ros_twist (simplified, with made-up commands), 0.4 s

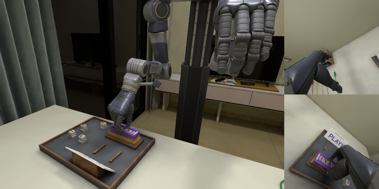R 429 -233 68, -4 -2 -100, 97 -24 -3, 21, tips 16 21 124, 16 69 126, 7 45 63, -10 42 56, -22 42 51. L 582 36 354, 0 0 -100, -100 0 0, 96, tips 15 12 123, 21 -106 124, 4 -106 125, -13 -107 122, -28 -104 102. Base. Camera 910 -12 395, -90 -28 -34, -31 95 2

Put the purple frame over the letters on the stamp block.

right_twist: {linear: {x: 0.003, y: 0.001, z: -0.016}, angular: {x: -0.01, y: -0.04, z: 0.00}}
right_gripper: {position: 0.006}
right_thumb: {thumb_x: 0.000, thumb_y: 0.000, thumb_z: 0.000}
right_index: {index_x: 0.000, index_y: 0.000, index_z: 0.000}
right_middle: {middle_x: 0.000, middle_y: 0.000, middle_z: 0.000}
right_ring: {ring_x: 0.000, ring_y: 0.000, ring_z: 0.000}
right_little: {little_x: 0.000, little_y: 0.000, little_z: 0.000}
left_twist: {linear: {x: 0.001, y: 0.000, z: -0.001}, angular: {x: 0.00, y: 0.00, z: 0.00}}
left_gripper: {position: 0.096}
left_thumb: {thumb_x: 0.000, thumb_y: 0.000, thumb_z: 0.000}
left_index: {index_x: 0.000, index_y: 0.000, index_z: 0.000}
left_middle: {middle_x: 0.000, middle_y: 0.000, middle_z: 0.000}
left_ring: {ring_x: 0.000, ring_y: 0.000, ring_z: 0.000}
left_little: {little_x: 0.000, little_y: 0.000, little_z: 0.000}
cmd_vel: {linear: {x: 0.000, y: 0.000}, angular: {z: 0.000}}
